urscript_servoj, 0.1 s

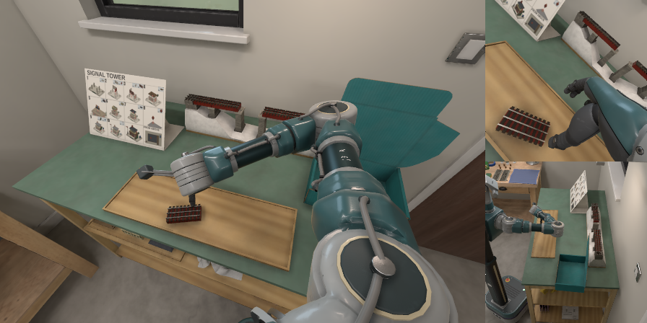R joints 78 59 -92 130 39 -93 116, 476 -189 120, 10 10 -99, 77 -64 1, 88, tips 15 -5 124, 24 98 126, 6 98 125, -10 40 66, -21 40 59. Torso joints 726. Base. Head -42 46. Camera 113 -58 609, 52 -46 -72, -67 -74 0
servoj([1.3628, 1.0305, -1.6104, 2.2744, 0.6869, -1.6196, 2.0170])
rq_move(22)
set_thumb([0.015, -0.005, 0.124])
set_index([0.024, 0.098, 0.126])
set_middle([0.006, 0.098, 0.125])
set_ring([-0.010, 0.040, 0.066])
set_little([-0.021, 0.040, 0.059])
set_torso([0.726])
set_base([0.000, 0.000, 0.0000])
set_head([-0.7331, 0.8010])

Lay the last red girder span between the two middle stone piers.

servoj([1.3110, 0.9085, -1.6203, 2.2484, 0.6328, -1.6373, 2.0865])
set_thumb([0.015, -0.004, 0.124])
set_middle([0.006, 0.099, 0.125])
set_base([0.000, 0.000, -0.0002])
